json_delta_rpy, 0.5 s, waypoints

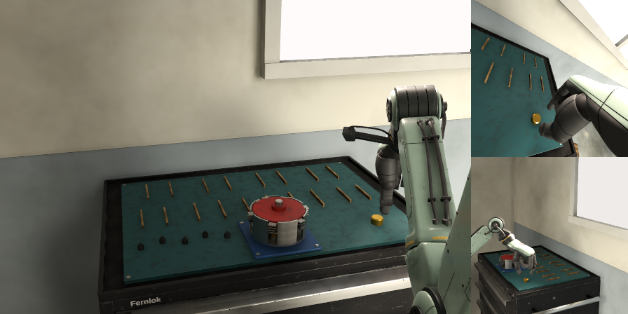R 509 -221 57, 1 -1 -100, 77 -64 2, 20, tips 19 29 149, 20 84 150, 8 53 90, -13 48 80. Base. Camera -142 362 476, 87 -34 -37, -37 -93 0

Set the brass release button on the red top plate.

{"arm": {"position": {"x": 6.9, "y": 8.7, "z": -39.4}, "rotation": {"roll": 0.0, "pitch": 0.1, "yaw": 0.0}, "thumb": {"thumb_x": 0.1, "thumb_y": 1.9, "thumb_z": 0.0}, "index": {"index_x": 0.0, "index_y": -1.0, "index_z": 0.0}, "middle": {"middle_x": 0.0, "middle_y": 0.0, "middle_z": 0.1}, "ring": {"ring_x": 0.0, "ring_y": 0.7, "ring_z": -0.1}}}
